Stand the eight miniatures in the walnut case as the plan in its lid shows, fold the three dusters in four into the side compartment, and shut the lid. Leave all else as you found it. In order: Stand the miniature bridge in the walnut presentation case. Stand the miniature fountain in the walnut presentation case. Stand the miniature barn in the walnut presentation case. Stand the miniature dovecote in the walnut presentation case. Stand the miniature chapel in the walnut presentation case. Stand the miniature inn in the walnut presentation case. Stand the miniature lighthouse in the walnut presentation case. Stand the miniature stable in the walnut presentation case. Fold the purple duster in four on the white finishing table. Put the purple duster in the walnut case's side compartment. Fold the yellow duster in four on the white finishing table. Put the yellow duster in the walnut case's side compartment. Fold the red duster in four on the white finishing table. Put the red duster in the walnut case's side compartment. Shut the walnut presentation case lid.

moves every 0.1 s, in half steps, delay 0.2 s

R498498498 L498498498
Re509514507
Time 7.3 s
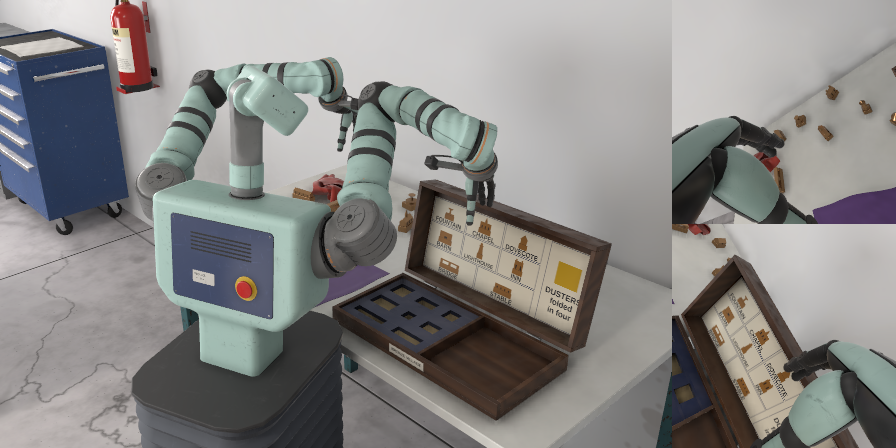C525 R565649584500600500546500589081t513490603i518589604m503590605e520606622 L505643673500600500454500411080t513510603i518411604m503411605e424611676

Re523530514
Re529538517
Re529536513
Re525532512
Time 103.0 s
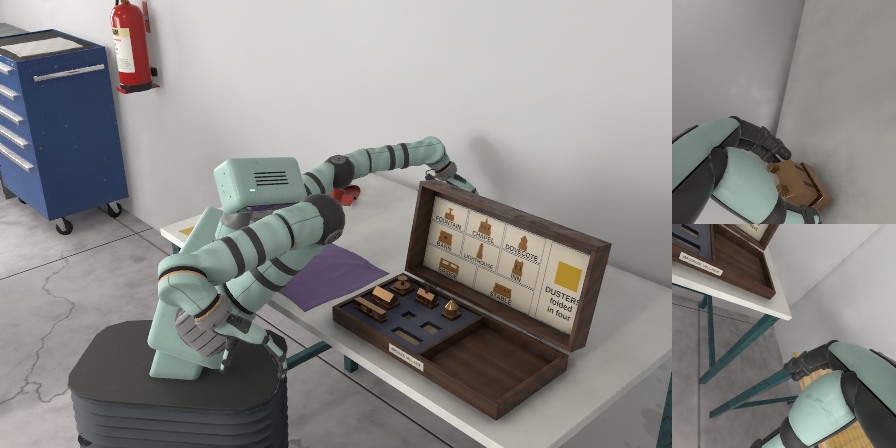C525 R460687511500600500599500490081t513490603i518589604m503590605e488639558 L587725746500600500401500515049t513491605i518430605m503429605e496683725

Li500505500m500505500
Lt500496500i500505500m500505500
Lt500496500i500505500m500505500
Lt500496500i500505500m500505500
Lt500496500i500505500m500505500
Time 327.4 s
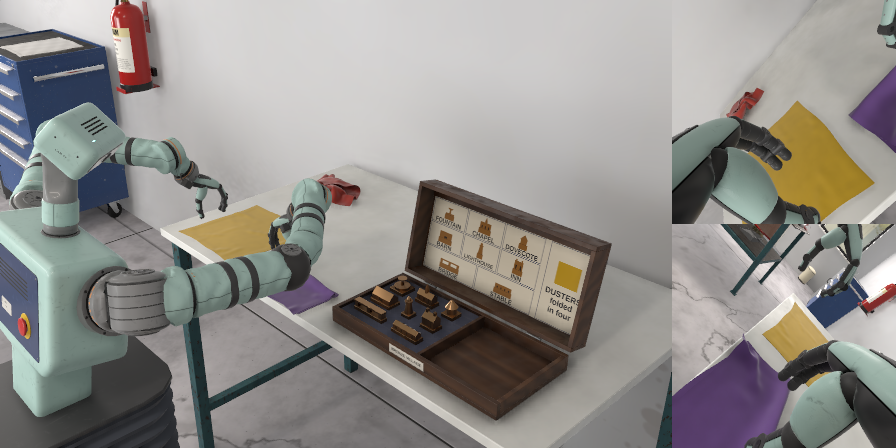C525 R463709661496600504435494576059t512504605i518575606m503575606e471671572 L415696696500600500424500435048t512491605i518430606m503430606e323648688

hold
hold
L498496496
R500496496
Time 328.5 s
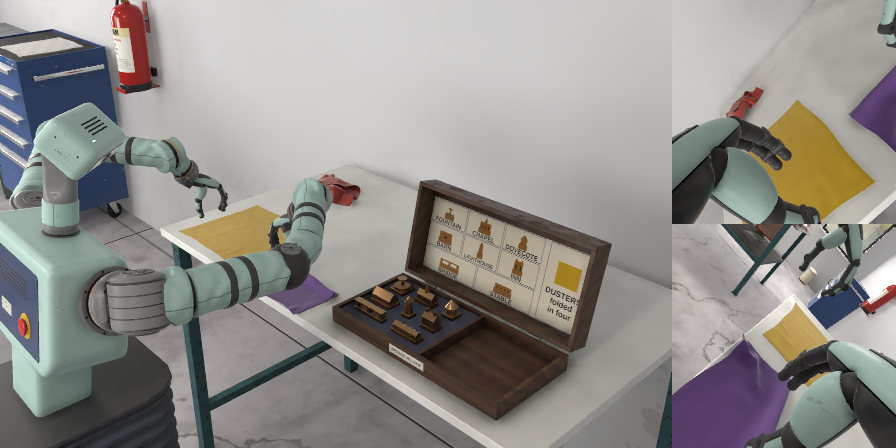C525 R463709661496600504435494576059t512503605i518575606m503575606e471671571 L415696696500600500424500435048t512491605i518430606m503430606e322648688

R498524496
R498532498
R498538498
R498540496498500498500
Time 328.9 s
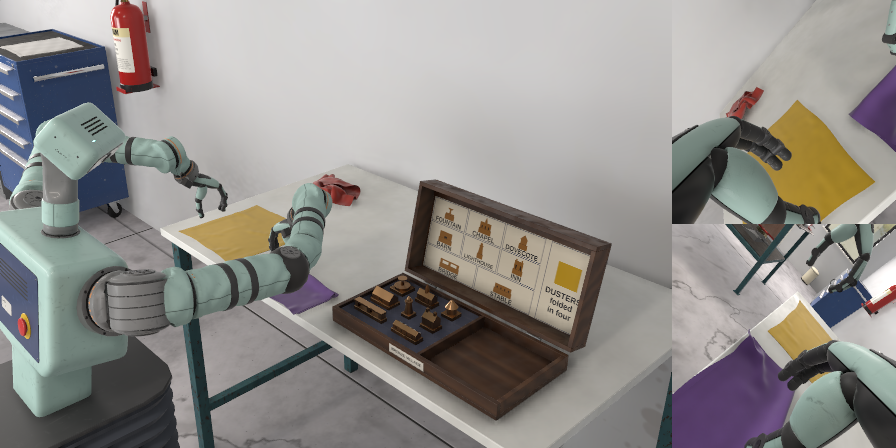C525 R463714661497600504435495575059t512503605i518575606m503575606e470674572 L415696696500600500424500435048t512491605i518430606m503430606e322648688

R498538496e491512507
R498534496
R498530496
R498526496
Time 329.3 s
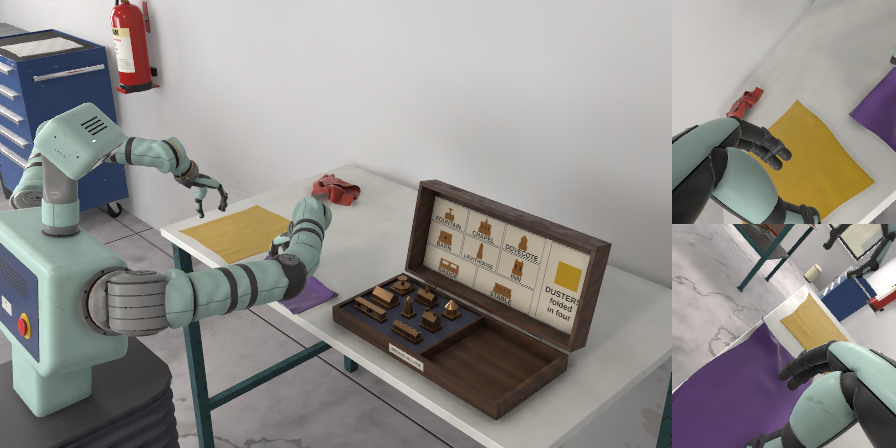C525 R463723661498600503434496575059t512503605i518575606m503575606e469678572 L415696696500600500424500435048t512491605i518430606m503430606e322648688

R498520498
R498514498
R500508496
R500502496
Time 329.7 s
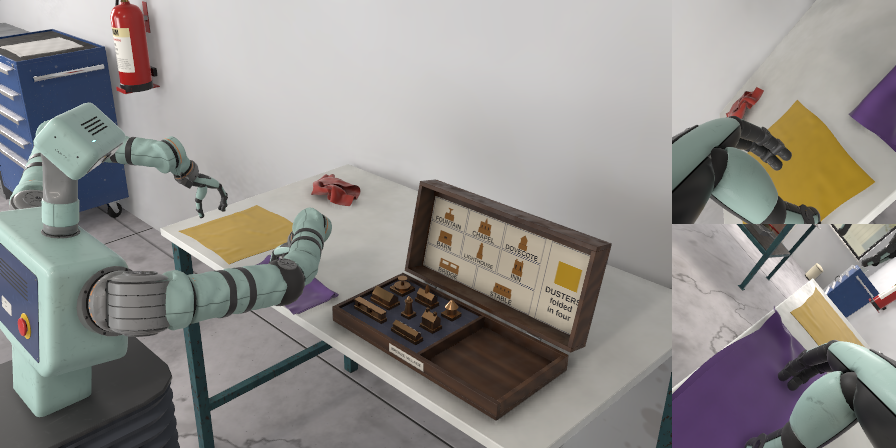C525 R463729661497600503434496575059t512503605i518575606m503575606e468681573 L415696696500600500424500435048t512491605i518430606m503430606e322648688

hold
hold
R500502496500500500500t500501500i500499500m500498500
Rt500506500i500498500
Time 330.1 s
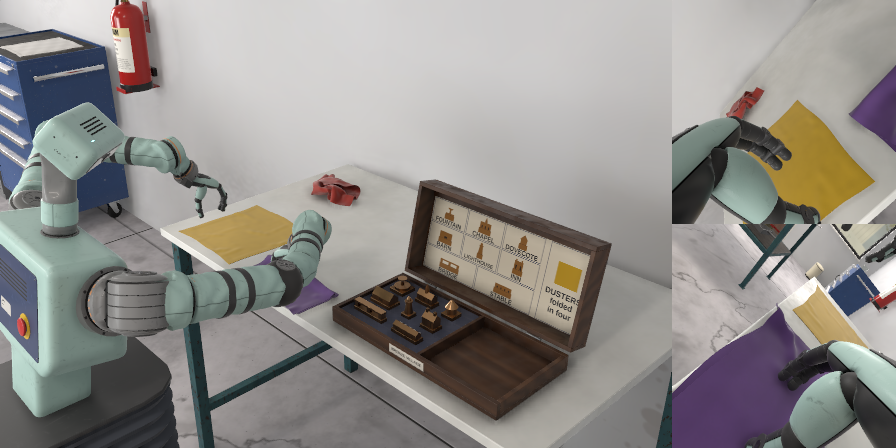C525 R463730661498600503435497576059t512504604i518575606m503575606e467681573 L415696696500600500424500435048t512491605i518430606m503430606e323648688

R498500496t501516499i499491500m500495499
Rt501525497i499485499m501492499
Rt501519498i500489499
Rt500491501i500505500m500501501
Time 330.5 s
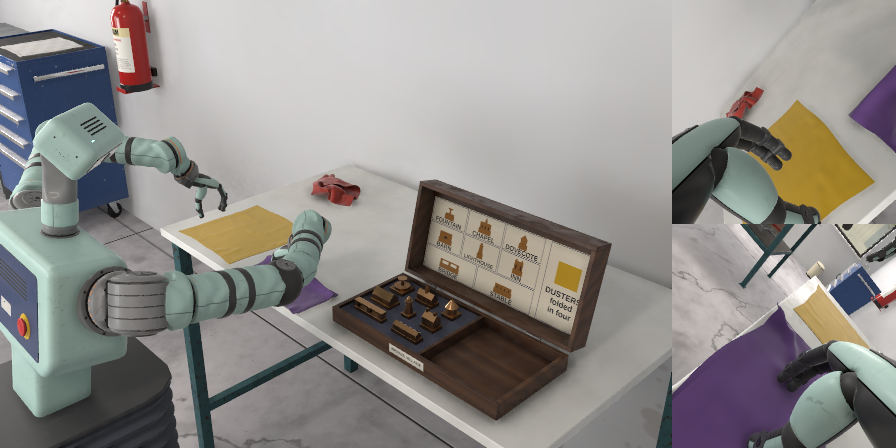C525 R463730661498600502435497576041t513515604i517567606m503571605e467681573 L415696696500600500424500435048t512491605i518430606m503430606e323648688

Rt499481501
Rt499477501i500511500m500504500
Rt500482500i500504500
Ri500501500
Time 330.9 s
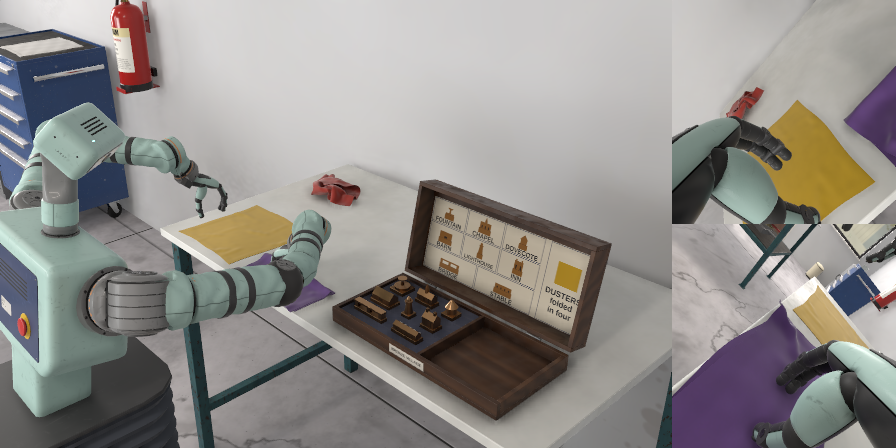C525 R462730661498600503435497576050t512509604i517571606m503571606e467681573 L415696696501600500424500435048t512491605i518430606m503430606e322648688

Ri500499500
Rt501498499
Rt501510501i500494500m500497500
Rt501526499i500486499m500492499
Rt502539495i500478496m500487498
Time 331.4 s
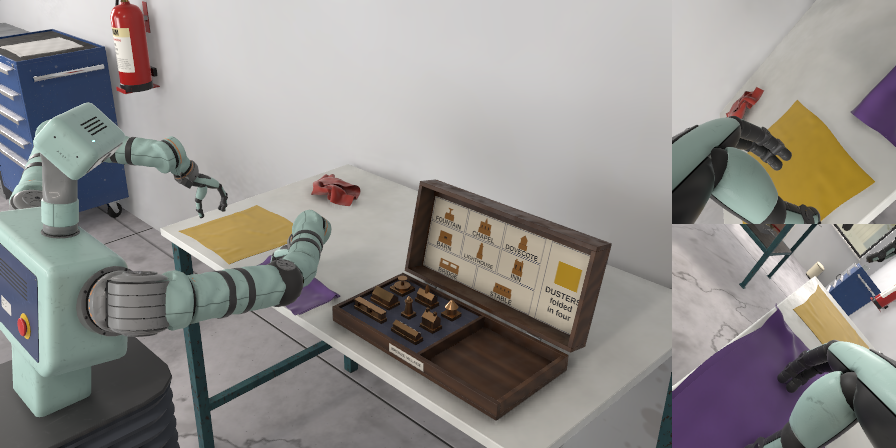C525 R463730661498600502435497576061t512499604i517572605m504572605e467681573 L415696696500600500424500435048t512491605i518430606m503430606e323648688

Rt502534494i500481496m500488498
Rt500491500i500510501m500505501
Rt499477503
Rt499477503
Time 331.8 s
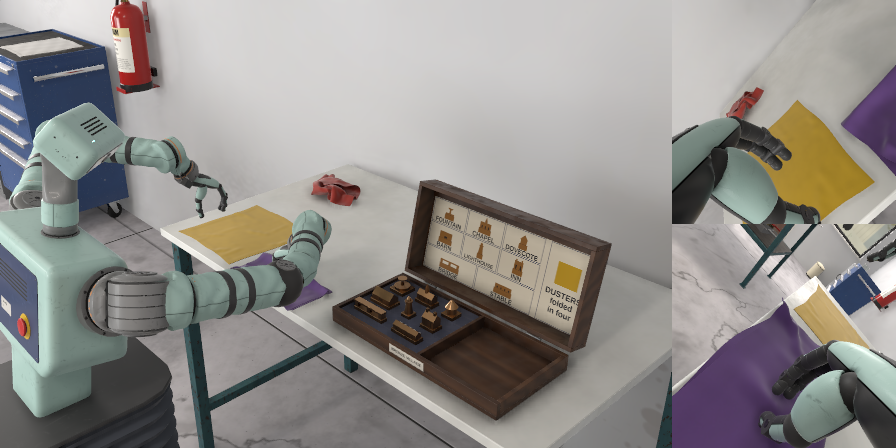C525 R463730661498600502435497576009t514533601i517551602m504559603e467681573 L415696696500600500424500435048t512491605i518430606m503430606e322648688

Rt499484501i500508500
Rt500489500i500503500
Rt500492500i500501500
Rt500496500i500498500m500498500
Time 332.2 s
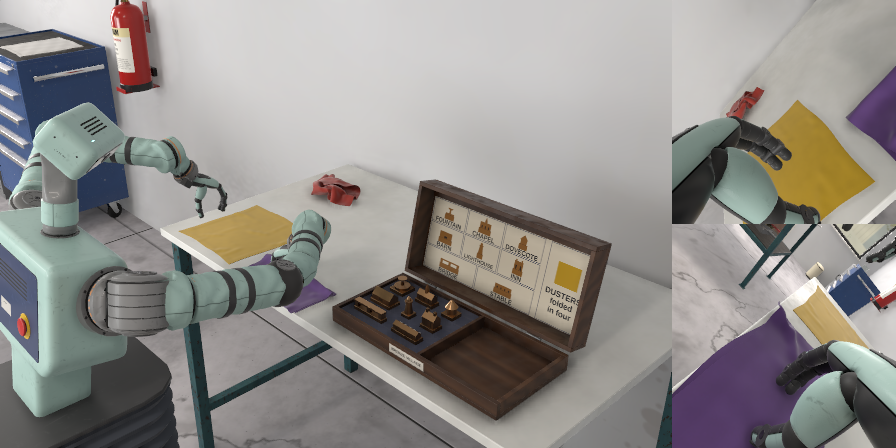C525 R462730661498600503435497576047t513510604i518569605m504569605e467681573 L415696696501600500424500435048t512491605i518430606m503430606e322648688

Rt500499500
Rt500501500
Rt500502500
Rt500503500
Rt500504500
Rt500504500
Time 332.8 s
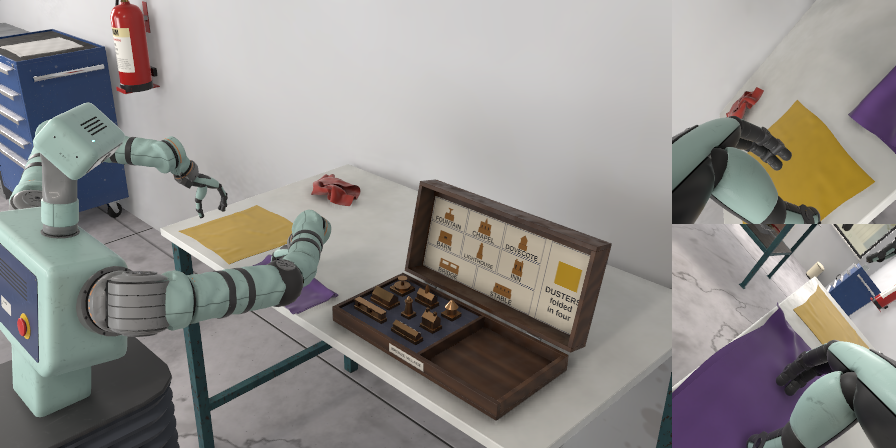C525 R463730661498600502435497576048t512507604i518568605m504567605e467681573 L415696696500600500424500435048t512491605i518430606m503430606e323648688

Rt500505500
Ri500498500m500498500
Rt500505500m500499500
Rt501515499i500491499m500495499
Rt500503500i500498500m500499500
Rt501512499i500493499m500495499
Rt500499501i500501501m500500501
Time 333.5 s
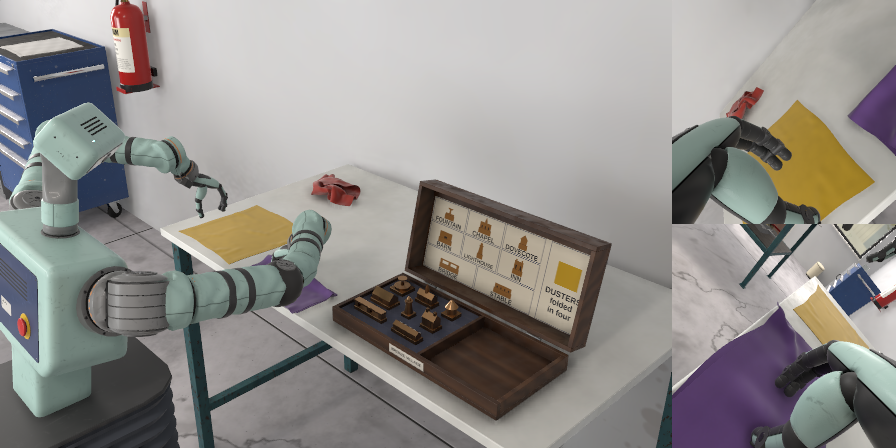C525 R463730661498600502435497576034t513516604i518562605m504564605e467681573 L415696696500600500424500435048t512491605i518430606m503430606e322648688

Rt500500501i500499500m500498500
Rt500501500i500499500
Rt501508499i500493499m500496500
Rt500501500i501500500m500499500
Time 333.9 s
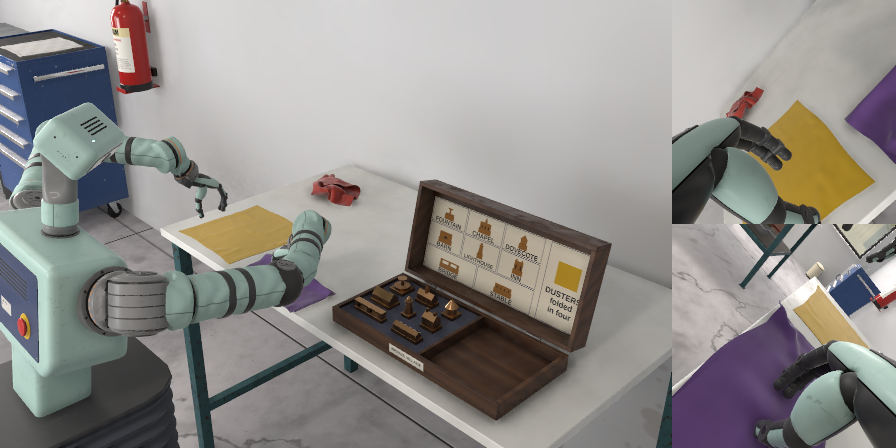C525 R463730661498600503435497576032t513518604i518561605m504563605e467681573 L415696696500600500424500435048t512491605i518430606m503430606e322648688

Rt501511498i500494499m500497499
Rt500498500i500502500m500499500
Rt500499501i500499501m500498501
Rt500502500i500499500m500499500
